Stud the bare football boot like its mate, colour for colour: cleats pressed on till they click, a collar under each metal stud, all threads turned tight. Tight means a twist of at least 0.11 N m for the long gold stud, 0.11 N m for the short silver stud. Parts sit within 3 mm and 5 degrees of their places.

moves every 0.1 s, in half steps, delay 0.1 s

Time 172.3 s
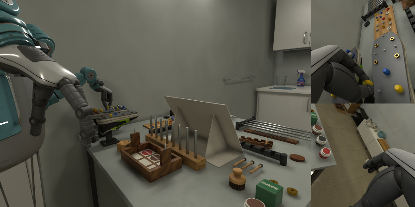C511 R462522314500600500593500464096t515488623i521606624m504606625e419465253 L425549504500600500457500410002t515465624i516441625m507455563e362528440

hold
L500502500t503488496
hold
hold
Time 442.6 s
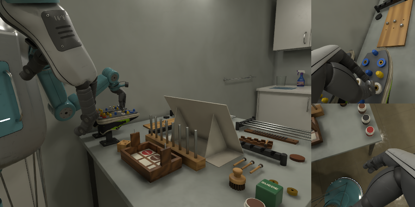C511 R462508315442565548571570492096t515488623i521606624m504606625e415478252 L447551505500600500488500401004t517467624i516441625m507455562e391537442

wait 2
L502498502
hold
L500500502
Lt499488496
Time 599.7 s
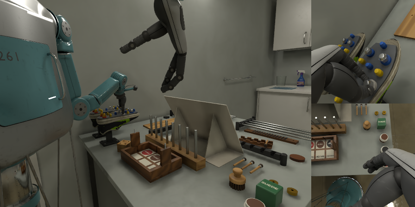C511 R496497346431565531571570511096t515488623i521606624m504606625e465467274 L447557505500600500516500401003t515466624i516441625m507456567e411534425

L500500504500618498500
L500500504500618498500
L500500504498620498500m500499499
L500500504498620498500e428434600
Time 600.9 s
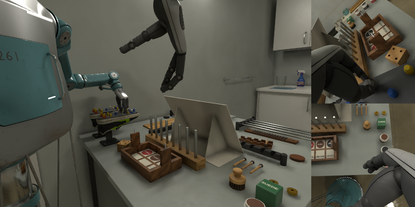C511 R496497346431565531571569511096t515488623i521606624m504606625e465467274 L448557505500600501433500574003t516466624i516441625m507455563e386504475

L502498502498572502500t500494499i501504499
Lt500501500i500499500
Li500499500
L500500502500500500500t499502500i500499500
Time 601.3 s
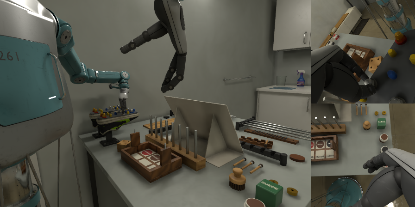C511 R496497346431565531571570511096t515488623i521606624m504606625e465467274 L448557505500600500480500598005t517467625i516439625m507455563e397498482

Lt499502500i500498500
Lt499503500i500497500
Li500498499
Lt500502500i500499500m500500502
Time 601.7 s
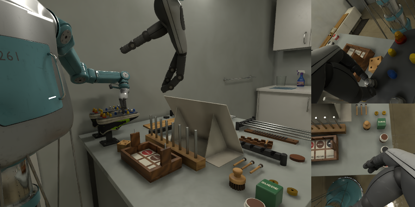C511 R496497346431565531571570511096t515488623i521606624m504606625e465467274 L448557505500600500481500598010t516470625i516436625m507455563e398498483

Lm500501507
L500498500500492500500t499501500i499499501m500502508
L500492500500454500500m500500503e463510485
L500488500500412500500m500500502
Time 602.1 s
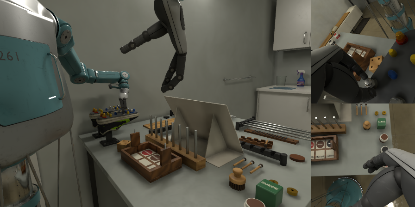C511 R496497346431565531571570511096t515488623i521606624m504606625e465467274 L448557505500600500475500597011t516472625i515435626m507457570e397498482

L498488500500388500500m500500502
L496492500500384500500
L498496502500384500500m499500502
L498498502500384500500m499500502
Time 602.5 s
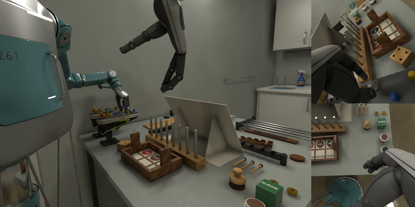C511 R496497346431565531571570511096t515488623i521606624m504606625e465467274 L448555505500600500414499551011t515472625i515434626m507457572e382505472

L498500500500384500500m500500502
L498500498500384498500m500500502e475550412
L500500498500384498500
L500500498500384498500e535566411
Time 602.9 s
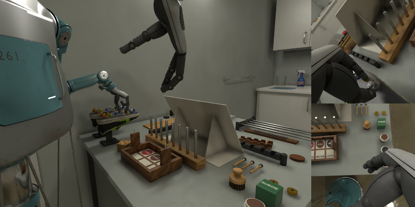C511 R496497346431565531571570511096t515488623i521606624m504606625e465467274 L447554505500600500405500470011t515472625i515434626m506457574e372514455

L500500500500384500500
L500500500500384500500
L500500498500384500500
L500502498500382502500
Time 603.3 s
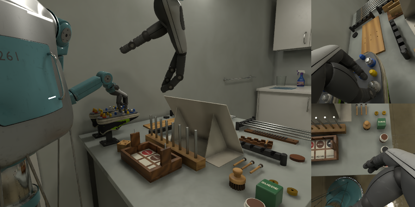C511 R496497346431565531571570511096t515488623i521606624m504606625e465467274 L447554505501600500458500409011t515472625i515434626m506457574e383528438

L500502498498382502500
L502502498498384502500
L502504498498384502500
L504506498498384502500e624482514
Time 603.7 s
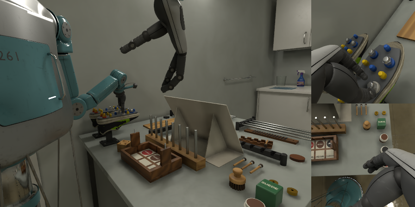C511 R496497346431565531571569511096t515488623i521606624m504606625e465467274 L447554505501600500540499408011t515472625i515434626m506457574e409534430

L502510498498384502500
L502514500500390504500e628458515
L502510498500430504500e593466504
L504504496498474502500e540482501
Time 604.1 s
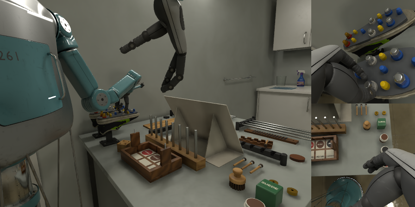C511 R496497346431566531571569511096t515488623i521606624m504606625e465467274 L447557505501600501593500464011t515472625i515434626m506457574e435528432

L500500500
hold
hold
hold
